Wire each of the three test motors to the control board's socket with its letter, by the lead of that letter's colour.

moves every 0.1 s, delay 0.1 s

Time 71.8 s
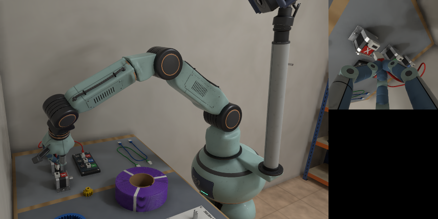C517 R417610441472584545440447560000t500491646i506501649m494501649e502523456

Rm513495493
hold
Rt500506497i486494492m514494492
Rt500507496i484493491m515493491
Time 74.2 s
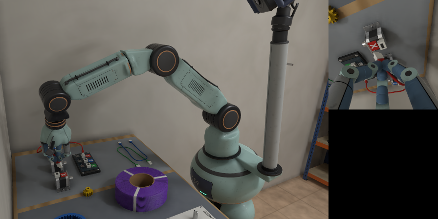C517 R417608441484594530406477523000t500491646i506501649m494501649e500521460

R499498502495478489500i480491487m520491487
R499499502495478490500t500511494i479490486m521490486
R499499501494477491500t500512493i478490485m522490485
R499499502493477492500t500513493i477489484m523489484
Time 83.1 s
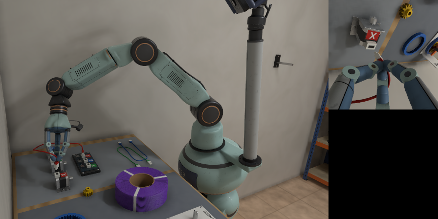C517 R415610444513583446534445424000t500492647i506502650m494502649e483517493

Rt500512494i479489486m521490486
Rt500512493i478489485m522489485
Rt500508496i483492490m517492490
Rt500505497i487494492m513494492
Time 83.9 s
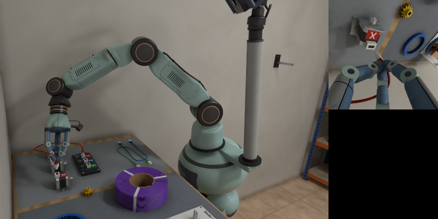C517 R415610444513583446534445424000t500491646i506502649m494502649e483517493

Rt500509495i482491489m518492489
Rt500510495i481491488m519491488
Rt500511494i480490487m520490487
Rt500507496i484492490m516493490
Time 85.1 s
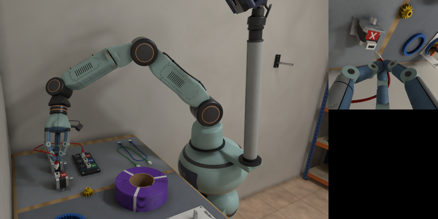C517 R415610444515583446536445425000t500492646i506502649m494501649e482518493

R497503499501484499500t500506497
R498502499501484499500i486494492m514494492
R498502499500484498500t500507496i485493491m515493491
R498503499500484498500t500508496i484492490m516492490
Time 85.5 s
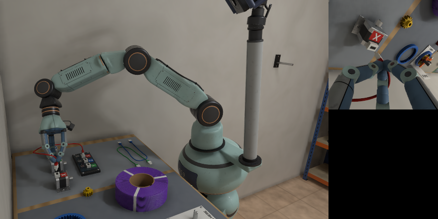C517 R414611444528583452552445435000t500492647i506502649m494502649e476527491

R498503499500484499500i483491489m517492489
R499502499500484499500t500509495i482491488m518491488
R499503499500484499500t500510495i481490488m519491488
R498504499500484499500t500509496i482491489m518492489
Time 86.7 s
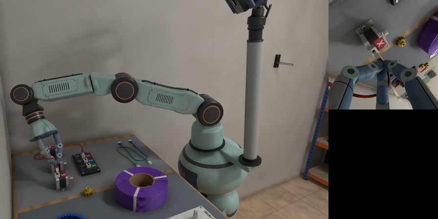C517 R413614444549582471573443463000t500492646i506502649m494501649e466553486

Rt500505498i487494493m513494493
hold
Rt500507497i486493492m514494492
Ri484493491m515493491
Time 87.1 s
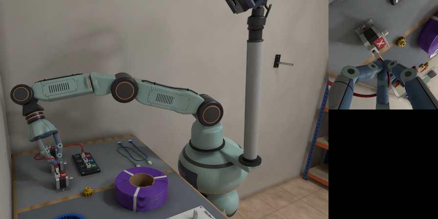C517 R413614444549582471573443463000t500491647i506502649m494502649e466553486

Rt500509496i483492490m517492490
Rt500509495i482491489m518491489
Rt500510495i481491488m519491488
Rt500511494i480490487m520490487
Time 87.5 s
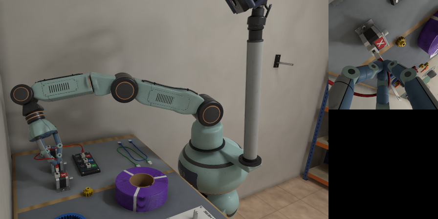C517 R413614444549582471573443463000t500492647i506502649m494502649e466553486

Rt500511494i479489486m521490486
Rt500508496i484492490m516492490
Rt500505497i487494492m513494492
hold
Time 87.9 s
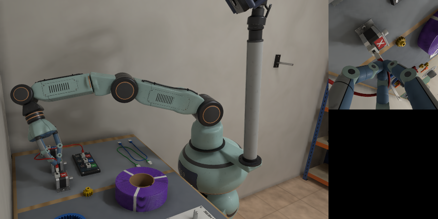C517 R413614444549582471573443463000t500492646i506502649m494502649e466553486

Rt500506497i486493492m514493492
Rt500508497i485493491m515493491
Rt500509496i483492490m517492490
Rt500509495i482491489m518492489
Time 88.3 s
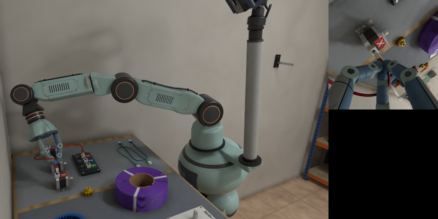C517 R413614444549582471573443463000t500491646i506502649m494502649e466553486

Rt500510495i481490488m519491488
Rt500511494i480490487m520490487
Rt500509495i482491488m518491488
Rt500505497i487494492m513494492
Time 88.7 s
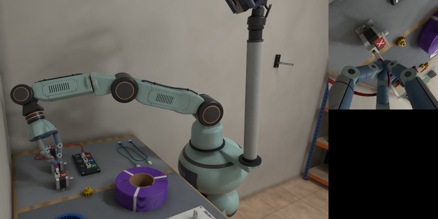C517 R413614444549582471573443463000t500492646i506502649m494502649e466553486

hold
hold
Rt500507497i485493492m515493492
Rt500508497i484492491m516493491
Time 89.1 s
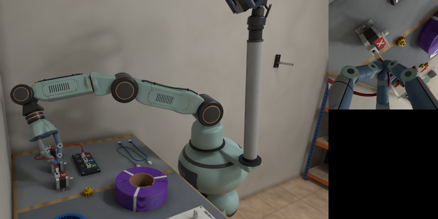C517 R413614444549582471573443463000t500491646i506502649m494502649e466553486

Rt500509496i483492490m517492490
Ri482491488m518491488
Rt500510494i481490487m519491487
Rt500511494i480490486m520490486
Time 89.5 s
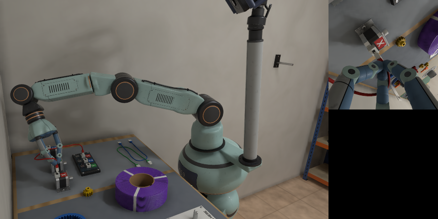C517 R413614444549582471573443463000t500492647i506502649m494502649e466553486

Rt500509495i483492489m517492489
Rt500505498i487494493m513494493
hold
Rt500506497i487494492m514494492
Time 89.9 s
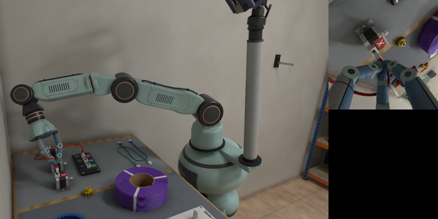C517 R413614444549582471573443463000t500492646i506502649m494502649e466553486

Rt500507496i485493491m515493491
Rt500508496i484492490m516492490
Rt500509495i483492489m517492489
Ri482491488m518491488
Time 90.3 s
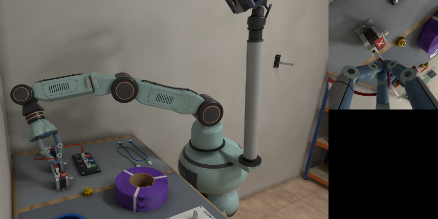C517 R413614444549582471573443463000t500492646i506502649m494502649e466553486

Rt500510495i481490488m519491488
Rt500508496i484492490m516492490
Rt500505498i487494493m513494493
Ri487494492
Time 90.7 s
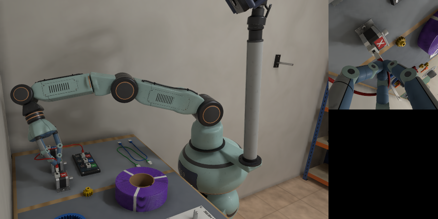C517 R413614444549582471573443463000t500492646i506502649m494501649e466553486

Rt500506497i486493492m514494492
Rt500507496i485493491m515493491
Rt500508496i484492490m516492490
Rt500509495i483491489m517492489
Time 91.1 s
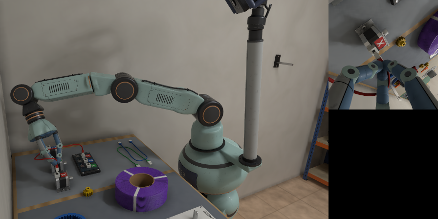C517 R413614444549582471573443463000t500491647i506502649m494502649e466553486

Rt500510495i482491488m518491488
Ri480490487m519491487
Rt500508496i483492490m517492490
Rt500506498i487494493m513494493
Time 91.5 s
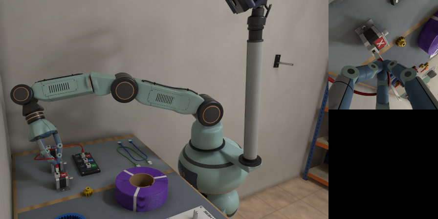C517 R413614444549582471573443463000t500492646i506502649m494501649e466553486

hold
Rt500507497i486493492m514494492
Ri485493491m515493491
Rt500508496i483492490m517492490
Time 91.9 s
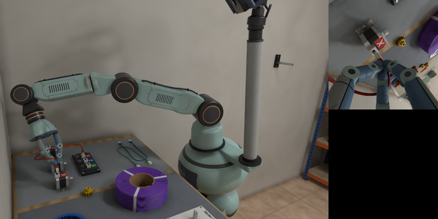C517 R413614444549582471573443463000t500492647i506502650m494502649e466553486

Rt500509495i482491489m518491489
Rt500510495i481490488m519491488
Rt500511494i480490487m520490487
Rt500511494i479489486m521490486
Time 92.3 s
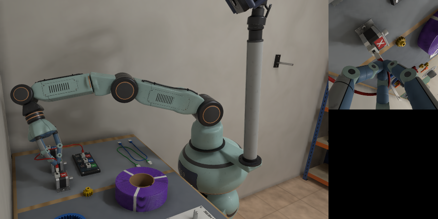C517 R413614444549582471573443463000t500492647i506502650m494502649e466553486

Rt500512493i479489485m521489485
Rt500507496i484492490m516492490
Rt500505497i487494492m513494492
hold
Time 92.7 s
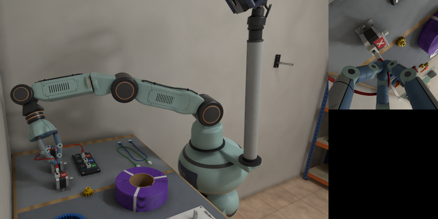C517 R413614444549582471573443463000t500492646i506502649m494502649e466553486

Rt500507497i486493492m514494492
Ri485493491m515493491
Rt500508496i484492490m516492490
Rt500509495i482491489m518492489
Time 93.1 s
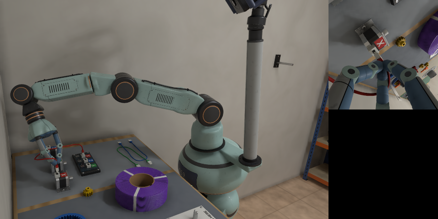C517 R413614444549582471573443463000t500492647i506502649m494502649e466553486

Rt500510495i481491488m519491488
hold
R501501499t500505497i487494492m513494492
R501503498502500503500
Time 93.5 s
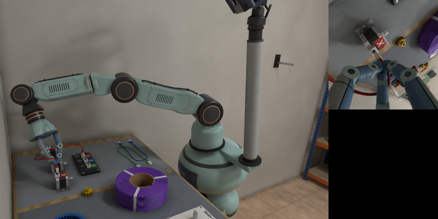C517 R413614444549582471573443463000t500492646i506502649m494502649e466553486

R500504499503500504500t500506497
R500503499t500507497i485493491m515493491
R500504500t500508497i484492491m516493491
R500505500t500509496i483492490m517492490
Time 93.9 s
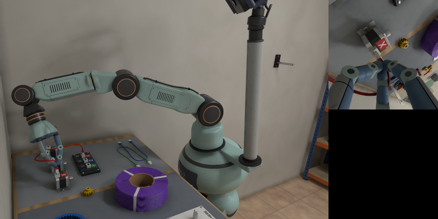C517 R414615443546584473575447461000t500491646i506502649m494502649e467549485

R500505500i482491489m518491489
R500505500t500509495i481489487m519490487
Rt500510494i480488486m520489486
Ri479488485m521488485
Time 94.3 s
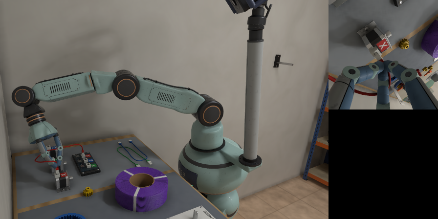C517 R414616443546584473575447462000t500493646i505503649m494503649e467550485

Rt500511494i478487485m523487485
Rt500512493i477486483m524487483
R499504500i476486482m525486482
R498505501t500513492i475485481m526486481
R498507502t500514492i474485480m527485480
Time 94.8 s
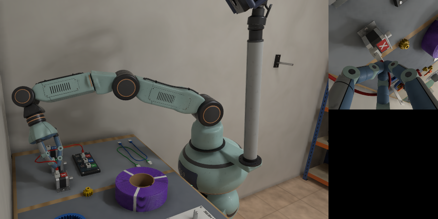C517 R414616443546584473575446462000t500494645i505503649m494503649e467550485

R498509502t500511494i478486484m523487484
R498510502t500507497i483489489m518490489
R498512502t500502499i487491492m513492492
R498512501
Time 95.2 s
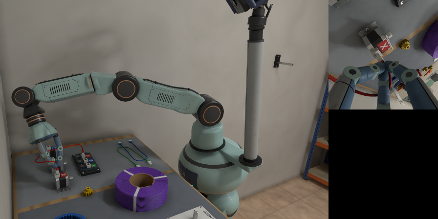C517 R413616443546584472575446462000t500495645i505505650m494505650e466551485

Rt500502499
hold
hold
hold
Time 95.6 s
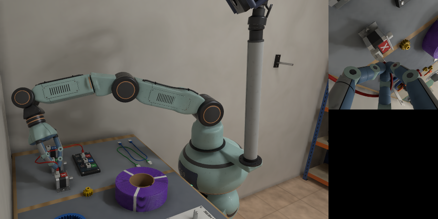C517 R413617443547584472575446462000t500496645i505508650m494508650e466552485

R498510502
hold
hold
hold
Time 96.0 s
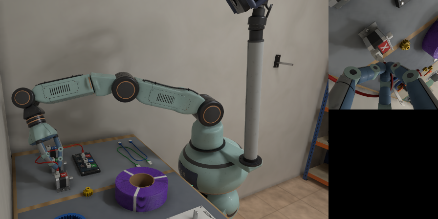C517 R413617443547584472575446462000t500496645i505509650m493508650e466552485

Rm514487491
hold
hold
Ri489486492
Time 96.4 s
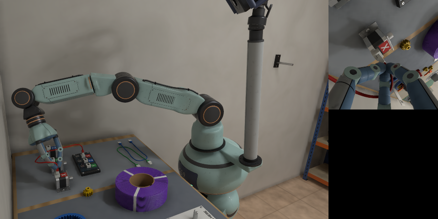C517 R413617443547584472575446462000t500496645i503510650m492507650e466552485

hold
hold
hold
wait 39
R496508505
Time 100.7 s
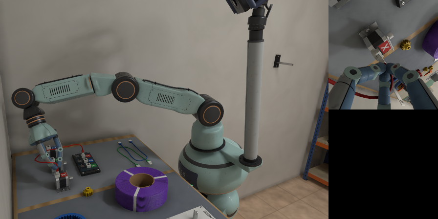C517 R413617443547584472575446462001t500496645i503510650m492507651e466552485

R494508508
R495509508m516488491
hold
hold
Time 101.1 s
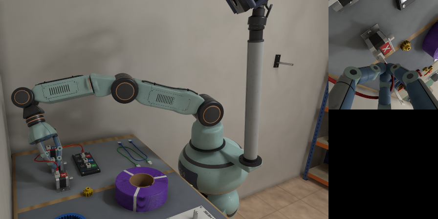C517 R412617445547584472575446462001t500496645i503509649m490509652e466553486

hold
hold
hold
Rt500505498i487492492m515492491
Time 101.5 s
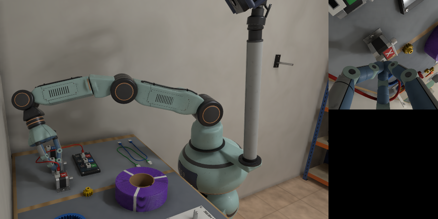C517 R412620446547584473575446461000t500493646i505503649m493503650e465554486

Rt500506497i486491491m517491490
Rt500507496i485491490m518491489
Rt500508496i484490489m519490488
Rt500508496i482489488m520490487
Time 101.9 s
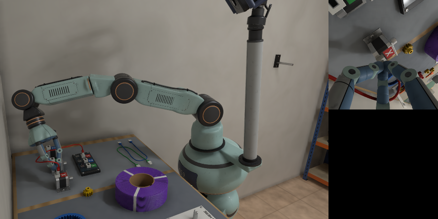C517 R412620446546584473575447461000t500493646i505503649m493503650e466553486

Rt500509495i481489487m521489486
R500497499t500510495i480488486m522488485
R501493497t500511494i479488485m523488484
R501493497t500511494i478487484m524487483
R501496499t500512493i477487483m525487482
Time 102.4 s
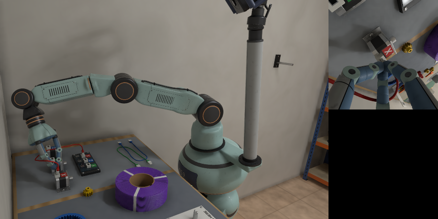C517 R412619445546584473575447461000t500494646i504503649m494503650e466553486

R500499500t500513493i476486482m526486481
Rt500514492i476485481m527486480
R500500500i475485480m528485479
Rt500515491i474484479m529485478
